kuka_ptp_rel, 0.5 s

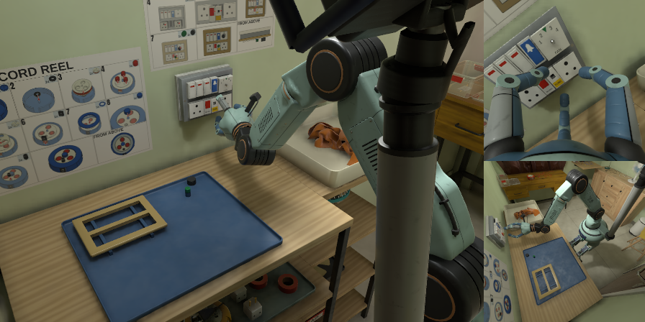R joints -1 27 108 22 -58 140, 686 -68 179, 95 -30 -1, -15 -45 -88, 54, tips 0 -35 146, 30 17 146, -31 18 147. Torso joints 149. Base. Camera -199 530 663, 68 -51 -53, -59 -81 1

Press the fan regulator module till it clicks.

PTP_REL {A1 5.97, A2 -6.08, A3 -0.87, A4 -11.03, A5 13.98, A6 4.80}
GRIP(54.3)
